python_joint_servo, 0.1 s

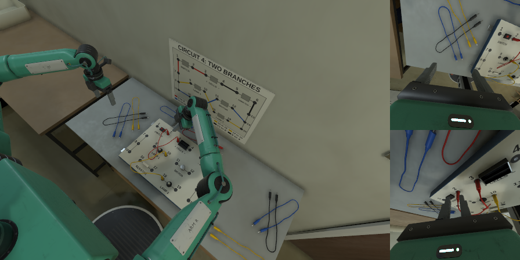R joints 73 4 -75 56 99 -86 -96, 646 92 83, -33 40 -86, -61 -78 -13, 22. L joints 99 71 -93 112 -78 94 -133, 497 381 218, -9 -9 -99, 11 -99 8, 90. Torso joints 597. Base. Camera 262 -276 898, 45 28 -84, 61 -79 6
right.servo_j([1.269, 0.072, -1.303, 0.971, 1.722, -1.507, -1.676])
right.gripper.move(0.022)
left.servo_j([1.729, 1.243, -1.622, 1.948, -1.367, 1.648, -2.314])
left.gripper.move(0.090)
torso.move(0.597)
base.move(0.000, 0.000, 0.000)

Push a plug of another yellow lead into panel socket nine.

right.servo_j([1.279, 0.185, -1.341, 1.238, 1.545, -1.309, -1.400])
left.servo_j([1.674, 1.167, -1.665, 1.842, -1.253, 1.564, -2.210])
left.gripper.move(0.050)
